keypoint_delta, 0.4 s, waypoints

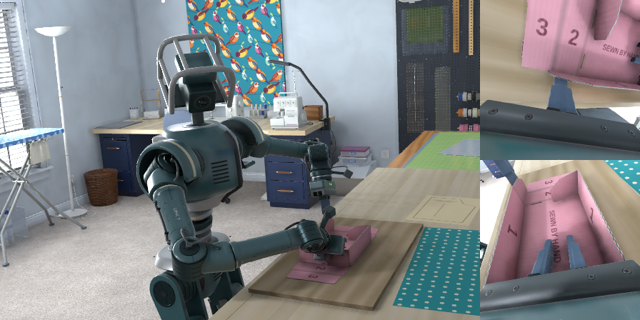R 218 610 1545, 41 52 75, 88 -2 -47, 24. L 229 586 1759, 4 94 -34, -46 -29 -84, 0. Base. Camera 639, -2 21 98, 100 8 0

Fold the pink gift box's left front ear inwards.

R498517501495497504503499499 L527504452498499496502501504 B500500500
